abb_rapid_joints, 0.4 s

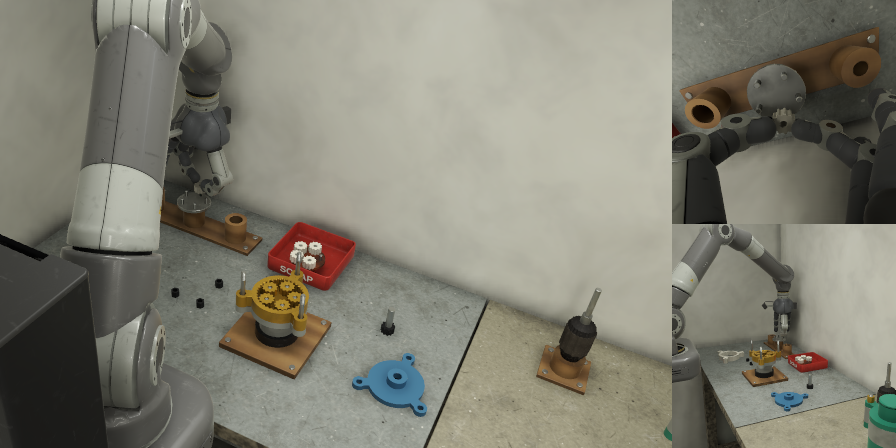R joints -24 33 -2 90 -16 66 -68, 614 234 84, 1 2 -100, 33 94 2, 14, tips 0 -20 158, 30 94 177, 0 17 160, -30 94 176. Torso joints 655. Camera -376 -415 853, 77 28 -58, 41 -90 11
MoveAbsJ [-23.9,33.4,-1.9,89.7,-15.6,65.8,-67.5], vmax, fine, tool0;
g_MoveTo 14.1;
Set_thumb [0.0,-19.9,158.0];
Set_index [30.3,94.5,176.7];
Set_middle [0.0,17.4,160.2];
Set_ring [-30.3,94.4,176.3];
Set_torso [655.1];

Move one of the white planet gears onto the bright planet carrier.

MoveAbsJ [-23.8,34.2,-1.8,90.3,-15.1,64.0,-66.9], vmax, fine, tool0;
g_MoveTo 0.0;
Set_thumb [0.0,-15.1,155.6];
Set_index [30.3,94.3,176.7];
Set_middle [0.0,10.1,156.6];
